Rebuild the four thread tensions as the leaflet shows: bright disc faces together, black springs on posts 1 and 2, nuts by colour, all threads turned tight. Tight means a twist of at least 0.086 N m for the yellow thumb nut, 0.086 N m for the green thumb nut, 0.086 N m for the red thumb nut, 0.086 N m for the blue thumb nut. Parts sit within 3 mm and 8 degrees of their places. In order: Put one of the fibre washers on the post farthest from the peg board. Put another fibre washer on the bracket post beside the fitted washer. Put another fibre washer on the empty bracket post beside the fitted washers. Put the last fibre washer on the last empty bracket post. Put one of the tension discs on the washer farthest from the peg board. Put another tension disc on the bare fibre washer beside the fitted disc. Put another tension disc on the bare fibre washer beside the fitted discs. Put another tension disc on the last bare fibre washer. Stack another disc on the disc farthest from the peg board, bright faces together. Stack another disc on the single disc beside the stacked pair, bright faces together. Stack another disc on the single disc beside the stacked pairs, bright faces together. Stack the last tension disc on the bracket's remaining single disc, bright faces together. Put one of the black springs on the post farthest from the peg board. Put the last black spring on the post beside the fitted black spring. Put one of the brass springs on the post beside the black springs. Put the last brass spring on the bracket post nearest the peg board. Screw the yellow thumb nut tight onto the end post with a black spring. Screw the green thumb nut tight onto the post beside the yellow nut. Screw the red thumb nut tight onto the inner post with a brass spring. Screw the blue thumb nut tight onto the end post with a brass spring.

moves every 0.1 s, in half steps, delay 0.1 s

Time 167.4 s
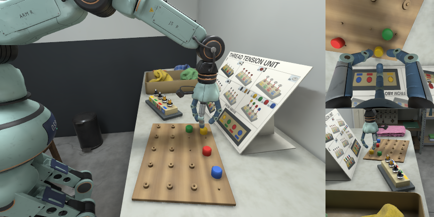C525 R534574373499600500542501591038t500473646i523513647m477514647e457472375

hold
R499502502
hold
hold
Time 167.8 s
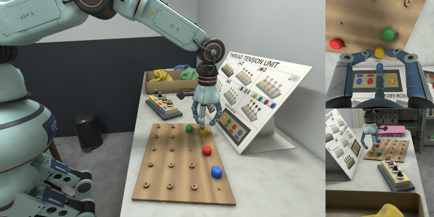C525 R535574373500600499542501591038t500473646i523513647m477514647e457472375

hold
R500508500
R500516500
R502522501
R502524501
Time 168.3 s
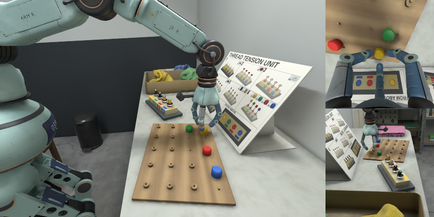C525 R535577373500600499542501591038t500473646i523513647m477514647e457474375

R500518500
R500510500
hold
hold
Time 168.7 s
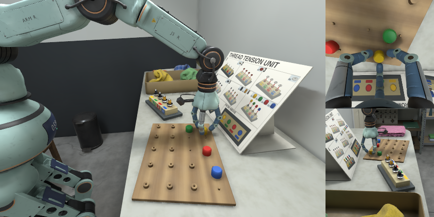C525 R535580373500600499542501591038t500473646i523513647m477514647e458476375

hold
Rt500504500i496498500m504498500
hold
Rt500504500i496498500m504498500
Rt500504500i496497500m504497500
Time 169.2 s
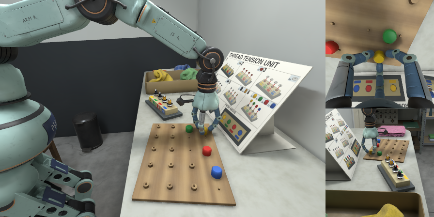C525 R535580373500600499542501591031t500477646i520512647m480512647e458476375

Rt500504500i496497500m504497500
Rt500504500i496497500m504497500
Rt500499500i495498500m501500500
Rt500503499i495498498m505497498
Rt500508496i490494494m511494494
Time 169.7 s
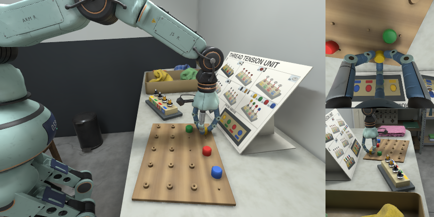C525 R535580373500600499542501591024t500480647i517510647m482510647e458476375

Rt500510495i489494493m513493493
R501494498t500509496i490494494
R500482500
R504472509501492498500
